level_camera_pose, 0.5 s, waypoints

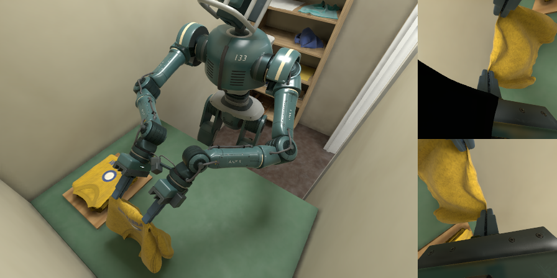R -249 581 311, -48 58 -66, -34 -82 -47, 2. L -148 583 241, -61 58 -54, 35 81 48, 2. Base. Camera 1633, 2 73 68, 100 -3 0
R438645328452558434466418453002 L463646310439558446535581548002 B500500500

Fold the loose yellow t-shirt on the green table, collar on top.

R438645328452558434466418453000 L463645310439558446534581548000
